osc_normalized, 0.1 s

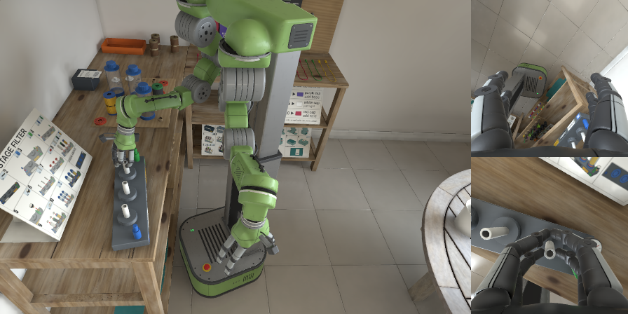R 438 -69 109, 29 5 -96, 16 -99 0, 0, tips 19 -5 146, 18 8 146, -18 16 146, -18 -16 146. L 180 511 222, 0 0 -100, 98 20 0, 126, tips 18 74 147, 18 -74 147, -18 -74 147, -18 74 147. Base. Camera 431 861 965, -35 -65 -68, -91 41 8

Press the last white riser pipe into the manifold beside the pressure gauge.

[0.000, 0.000, 0.000, 0.000, 0.000, 0.000, 1.00, 0.000, -0.030, 0.003, 0.000, 0.023, 0.004, 0.000, 0.009, 0.007, 0.000, -0.017, 0.007, 0.000, 0.000, 0.000, 0.000, 0.000, 0.000, -1.00, 0.000, 0.000, 0.000, 0.000, 0.000, 0.000, 0.000, 0.000, 0.000, 0.000, 0.000, 0.000, 0.000, 0.000, 0.000]
